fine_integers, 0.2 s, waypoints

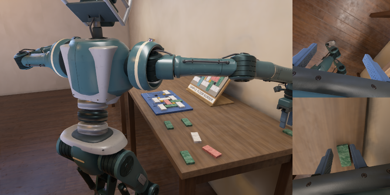R 373 -712 39, 0 0 -100, 81 -58 0, 41. L 293 411 152, 0 0 -100, 86 -50 0, 110. Base. Camera -614 -585 485, 81 47 -36, 49 -87 -3
37348,-71189,3939,-27907,-14343,16,4084,29338,41107,15158,-27206,-15641,-47,11000,0,0,0

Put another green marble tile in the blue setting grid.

37287,-71687,3796,-28066,-14094,35,4084,29301,41143,15140,-27205,-15642,-46,11000,-8,9,1
